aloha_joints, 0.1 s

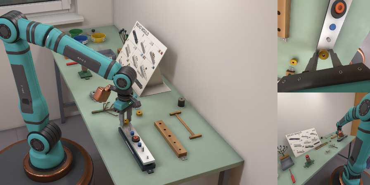R joints 33 -12 124 0 68 -161, 435 -243 65, 0 0 -100, -79 -61 0, 39. Camera 130 -1571 1050, 23 82 -52, 97 -26 1
[0.575, -0.214, 2.164, -0.001, 1.187, -2.803, 0.35]

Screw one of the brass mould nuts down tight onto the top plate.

[0.575, -0.214, 2.164, 0.001, 1.187, -2.931, 0.35]
